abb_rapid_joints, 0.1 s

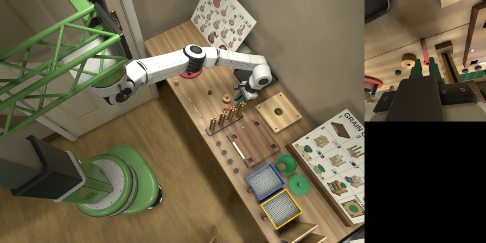R joints -6 67 88 42 -80 -93 -20, 834 -197 66, -33 10 -94, -30 -96 0, 21. Torso joints 510. Base. Camera 295 -491 1203, 19 32 -93, 80 -60 -4
MoveAbsJ [-5.7,67.3,88.3,41.7,-80.1,-93.2,-20.1], vmax, fine, tool0;
g_MoveTo 20.7;
Set_torso [509.9];
Set_base [0.0,0.0,0.0];

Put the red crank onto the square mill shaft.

MoveAbsJ [-5.0,66.8,88.2,40.4,-79.8,-92.6,-19.0], vmax, fine, tool0;
Set_base [0.1,-0.2,0.0];
